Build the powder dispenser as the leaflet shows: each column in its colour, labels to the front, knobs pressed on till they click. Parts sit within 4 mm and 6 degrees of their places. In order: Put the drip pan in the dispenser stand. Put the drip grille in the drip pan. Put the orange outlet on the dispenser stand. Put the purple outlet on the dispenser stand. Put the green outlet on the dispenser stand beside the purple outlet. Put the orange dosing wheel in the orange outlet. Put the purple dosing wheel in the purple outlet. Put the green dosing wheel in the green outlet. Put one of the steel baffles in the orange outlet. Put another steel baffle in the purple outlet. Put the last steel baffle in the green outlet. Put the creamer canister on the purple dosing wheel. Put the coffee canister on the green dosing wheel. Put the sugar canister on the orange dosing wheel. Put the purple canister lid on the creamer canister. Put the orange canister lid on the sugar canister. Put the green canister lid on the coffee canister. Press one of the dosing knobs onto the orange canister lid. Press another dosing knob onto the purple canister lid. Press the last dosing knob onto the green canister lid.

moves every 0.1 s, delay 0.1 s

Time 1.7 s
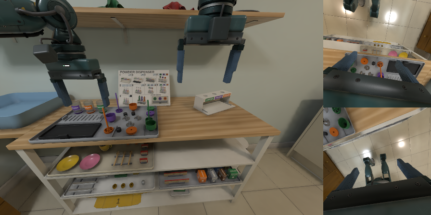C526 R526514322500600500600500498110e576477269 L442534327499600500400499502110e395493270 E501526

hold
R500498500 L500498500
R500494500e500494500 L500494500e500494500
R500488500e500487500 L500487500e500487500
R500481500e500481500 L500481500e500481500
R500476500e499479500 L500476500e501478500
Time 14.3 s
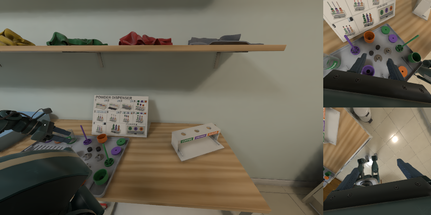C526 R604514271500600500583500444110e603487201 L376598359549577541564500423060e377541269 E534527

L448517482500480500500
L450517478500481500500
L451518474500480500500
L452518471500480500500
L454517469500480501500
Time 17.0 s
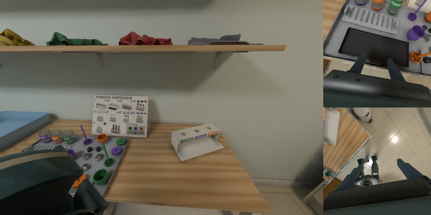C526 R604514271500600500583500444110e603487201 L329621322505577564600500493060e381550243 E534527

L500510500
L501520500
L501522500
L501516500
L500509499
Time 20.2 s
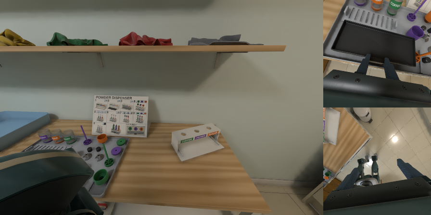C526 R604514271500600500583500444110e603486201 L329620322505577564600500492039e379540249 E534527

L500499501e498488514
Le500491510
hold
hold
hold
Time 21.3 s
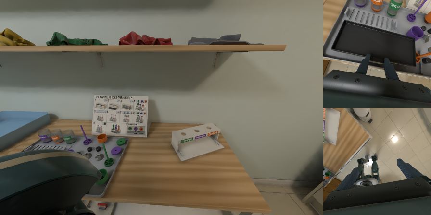C526 R604514271500600500583500444110e603487201 L329620322505576564600500493039e378531259 E534527

Le501492521
L500499501e501494522
Le502494523
Le503495523
L501492503
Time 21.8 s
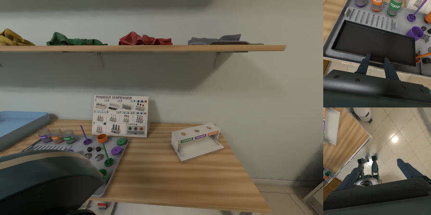C526 R604514271500600500583500445110e603487201 L329620322505577564600500493039e379527270 E534527

L503478508e506482511
L505462512
L508453518
L510450522501499500500
L511451522
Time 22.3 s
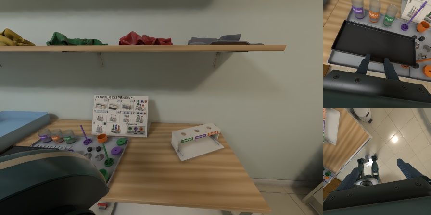C526 R604514271500600500583500444110e603487201 L332604328504577564600500493039e383515276 E534527

L511458519
L509468515500500499500
L511480516500499499500
L516491523
L526498531501498500500e511488511
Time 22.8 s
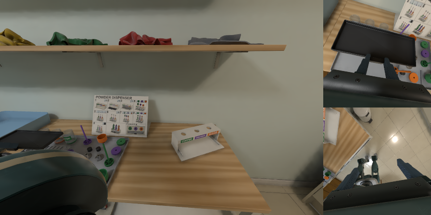C526 R604514271500600500583500444110e603487201 L337588337503577564600500495039e391501279 E534527

L535500536501498500500
L541499536501498500500
L546499534501498500500
L549499530500498499500
L551499526500498499500
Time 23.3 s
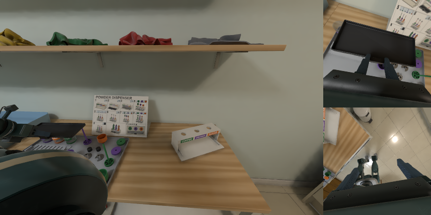C526 R604514271500600500583500444110e603487201 L357588355500576564600500499039e397494284 E534527

L552499522500498500500e511488501
L554499518501498500500e508491497
L555499515501498499500e503495493
L556500513500498499500e496501489
L556500511500497499500e488508488
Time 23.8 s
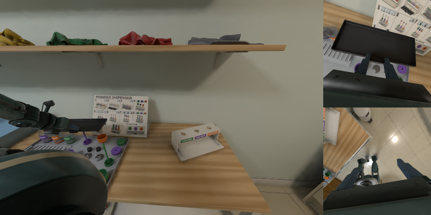C526 R604514271500600500583500444110e603487201 L385588366498577564600500504039e402489283 E534527

L557500508e482515489
L557500505500498500500e481520494
L557500504500498500500e483522503
L557500503500498499500e487522512
L557502501501498499500
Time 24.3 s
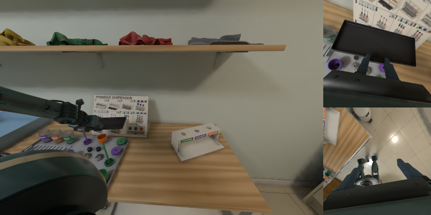C526 R604514271500600500583500444110e603487201 L415588369495577564600500508039e395496280 E534527

L556504499500498500500
L557505498500498500500
L557505497500498500500
L558505497e499555546
L551503496500499500500e501566543
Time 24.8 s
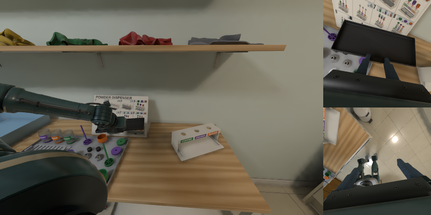C526 R604514271500600500583500444110e603487201 L445590369492577564599500512039e392511296 E534527

L540502496500499500500e505569535
L530502497501499500500
L525502497501498499500
L529503496e529585520
L541504495500498500500e549581527
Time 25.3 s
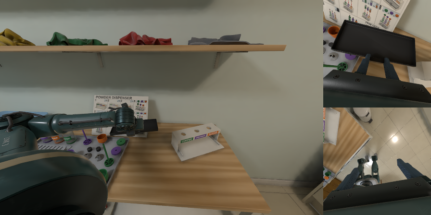C526 R604514271500600500583500444110e603487201 L463591367491577564599499515039e394548313 E534527

L550504493500498500500
L552503492500498500500
L549504491e556520524
L549504491500499500500e547492528
L549503491500498500500e543472531
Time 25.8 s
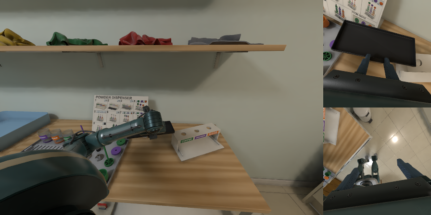C526 R604514271500600500583500444110e603487201 L488593363488577563598500518039e422577327 E534527

L550503490500498499500e545467528
L553503489500498499500e552471522
L555503488500498500500e558477516
L556504488500498500500e560479510
L556504487500498500500e561479504
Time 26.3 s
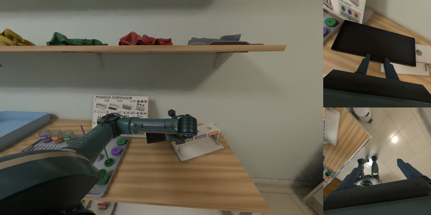C526 R604514271500600500583500444110e603486201 L516595358485577563597500523039e448563340 E534527

L556503486500498499500e559477499
L555503486500498499500e558475494
L555503486500498499500e559474488
L555503485500498500500e559474482
L553503485e557477477
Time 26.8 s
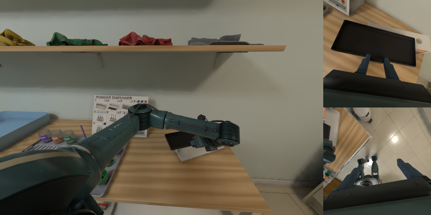C526 R604515271500600500583500444110e603487201 L545598351482577562596500527039e479551338 E534527

L547503487501499499500e547486476
L538503490501499499500e538496477
L527509493500499499500
L516519495
L511532497
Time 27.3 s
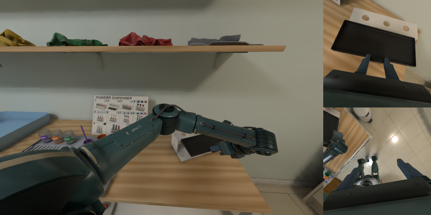C526 R604515271500600500583500445110e603487201 L565601345481577561595499530039e502546327 E534527

L512540497
L512540497500499500500
L509533497
L504522504
L497512515
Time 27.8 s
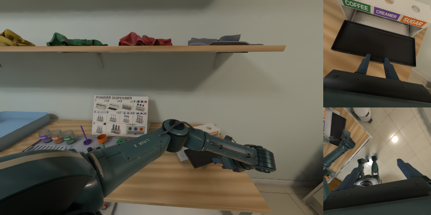C526 R604515271500600500583500444110e603487201 L570619344481577561595499531039e508557320 E534527

L491506527
L488504535501500500500
L487504537
L488504536
L490504531
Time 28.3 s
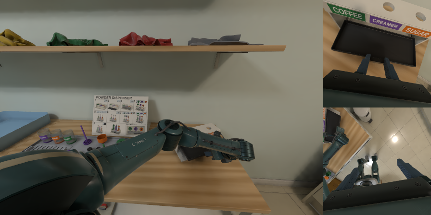C526 R604515271500600500583500444110e603487201 L565623359481577561595499531039e504559323 E534527

L492503525
L495502516
L497501507
hold
hold
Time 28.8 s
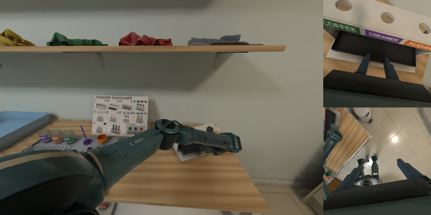C526 R604515271500600500583500444110e603487200 L562625369481577561595499531039e502560325 E534527

hold
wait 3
L500500500500499502500
L499501501500499504500
L499502501499499505500
L499502500
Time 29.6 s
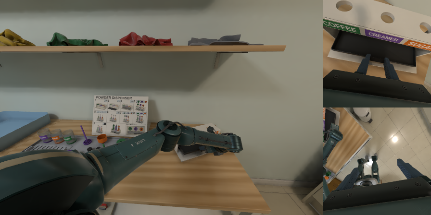C526 R604515271500600500583500444110e603487201 L562625369478576561595503532039e503560323 E534527

L500504500500500502500
L500505500
L502504501
L504501502
L503501501501500498500
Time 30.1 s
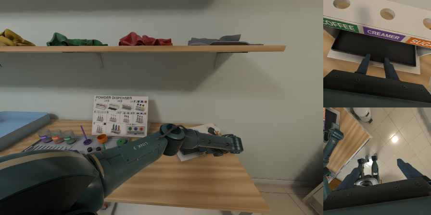C526 R604515271500600500583500444110e603487201 L562627369475576560595505532039e506562321 E534527

L501503500501500497500
L499504501502500496500
L499503501502500496500
L498502502
L498501502
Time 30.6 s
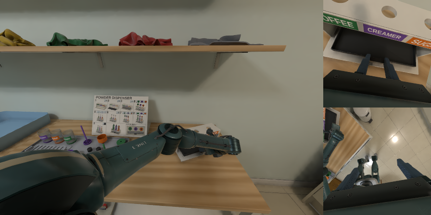C526 R604515271500600500583500444110e603487201 L563628370480576562595499532039e504562322 E534527

L498500503
L499501502
L499502501
L500503500
hold
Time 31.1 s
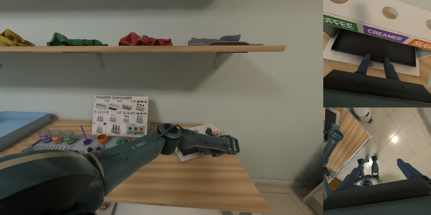C526 R604515271500600500583500444110e603487201 L562629371479576562595500532039e503563322 E534527

L500503500
hold
hold
L500501500
L500500500499500499512
L500499500
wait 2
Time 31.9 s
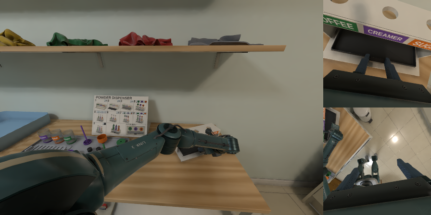C526 R604515271500600500583500444110e603487201 L562629370480576561595500532048e503562323 E534527

L501499500
L502492497
L502485493
L503482489
L504484488
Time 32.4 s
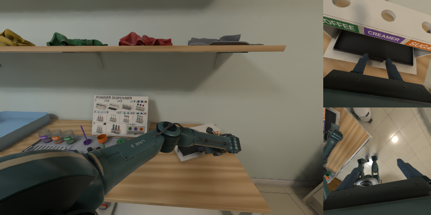C526 R604515271500600500583500444110e603487201 L562625369480576562595499532051e503561324 E534527

L503490492
L501496497
hold
hold
hold
Le500506500
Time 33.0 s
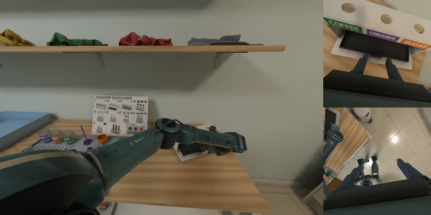C526 R604515271500600500583500444110e603487201 L564621366480576562595499532051e502559324 E534527

Le498514499
L500501500e497520497
Le497520496
Le498519495
Le498518494
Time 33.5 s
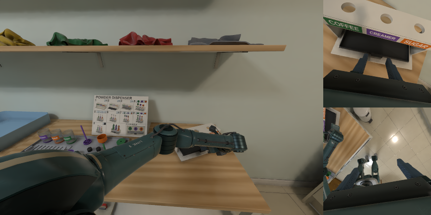C526 R604514271500600500583500445110e603487201 L564621366480576561595499532051e501565323 E534527

Le499518493
Le500516493
hold
hold
L488492500500501501500
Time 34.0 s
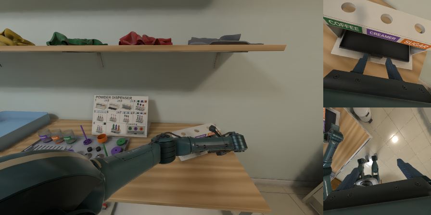C526 R604514271500600500583500444110e603487201 L564621366480576561595499532051e501573320 E534527

L476483500500502501475
L463475501500502501500
L457471500500502501500
L455470500500502501500
L456474500500502500500
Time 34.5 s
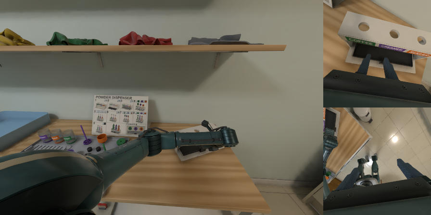C526 R604514271500600500583500444110e603487201 L551611366481576562596500529033e486573330 E534527

L454481500500502500500
L450489500500502501500
L446495500499502501500
L444498501499502501500
L442499500500503501500
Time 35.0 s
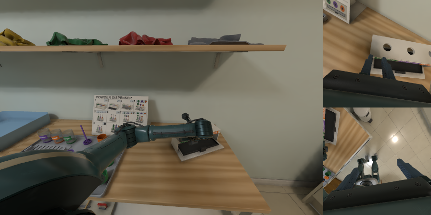C526 R604514271500600500583500444110e603487201 L526602366484576563597500525026e461572337 E534527

L442498500500503500500
L443499500500503500500
L443499500500502500500
L444499500499502501500
L444498500500503501500
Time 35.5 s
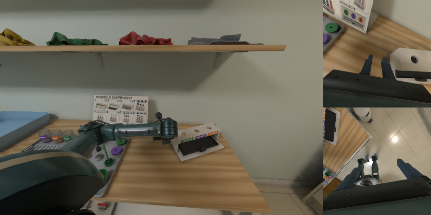C526 R604514271500600500583500444110e603487201 L496602366487576564598500520026e428568333 E534527

L443498500500503500500
L443498500500503500500
L444498501500503500500
L444499501500503500500
L443498500500502500500
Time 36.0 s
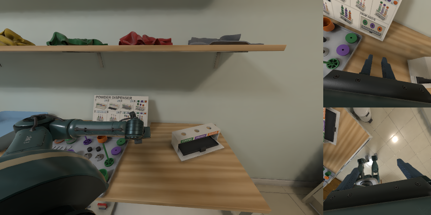C526 R604514271500600500583500444110e603487201 L467601366491576565599500514026e398550317 E534527

L443498500500502500500
L443498500500503500500
L443498501500503500500
L444500500500503500500e494463458
L444502500500503500500e498472464
